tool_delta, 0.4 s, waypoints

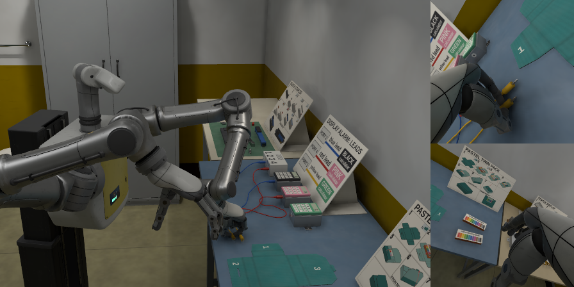R -52 508 842, 0 100 0, 99 0 -15, 104, tips 9 -10 133, 25 112 135, 6 113 135, -11 113 131. L 70 881 1399, -7 97 23, -95 0 -30, 0, tips 18 -41 122, 20 -62 123, 7 -47 74, -11 -44 65. Base. Camera 886, 1 36 93, 100 -1 0

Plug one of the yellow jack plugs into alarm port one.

R500500500t500500500i500500500m500500500r500500500 L459482466494501488501t501486494i502512494m500500495r500498495 B500500500
